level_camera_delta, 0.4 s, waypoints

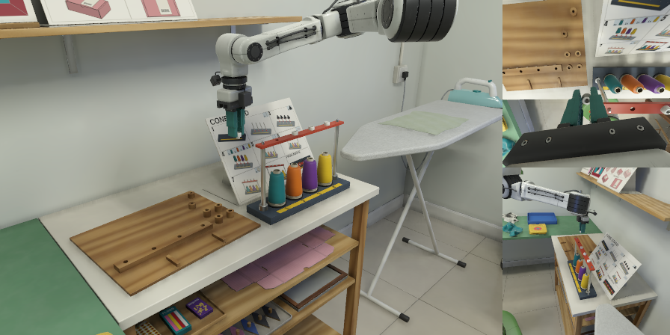R -49 324 1074, 0 100 1, 63 0 78, 18. Base. Camera 1396, -1 38 93, 100 2 0

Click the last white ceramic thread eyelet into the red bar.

R587495521499497500482 B500500500
